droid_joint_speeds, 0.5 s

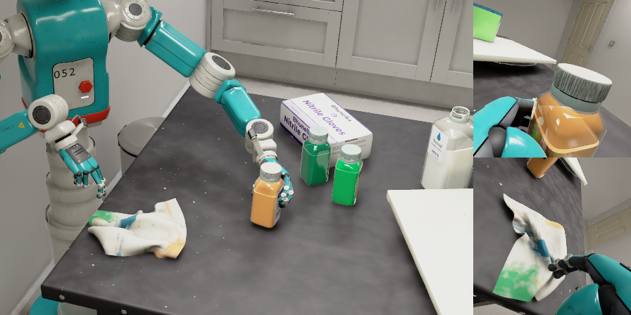R joints 41 33 -39 124 35 -89 30, 350 -67 72, 0 0 -100, 91 42 0, 56, tips 10 -2 82, 16 64 83, 4 64 82, -6 27 43, -14 26 39. L joints 52 43 -50 54 144 -12 -7, 525 233 68, 56 -77 -31, -81 -59 0, 44, tips 10 -4 82, 13 -58 83, 3 -58 83, -8 -58 80, -19 -57 72. Torso joints 296. Camera 1472 -399 888, -72 43 -54, 49 87 3

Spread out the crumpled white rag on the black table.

[0.00, 0.00, 0.00, 0.00, 0.00, 0.00, 0.00, 0.12, 0.000, 0.000, 0.000, 0.000, 0.000, 0.000, 0.000, 0.000, 0.000, 0.000, 0.000, 0.000, 0.000, 0.000, 0.000, -0.04, -0.08, 0.11, -0.10, -0.01, -0.07, -0.10, 0.19, -0.008, 0.094, 0.030, 0.001, -0.054, 0.008, -0.002, -0.035, 0.006, -0.001, -0.025, 0.001, -0.003, -0.019, -0.001, 0.000]
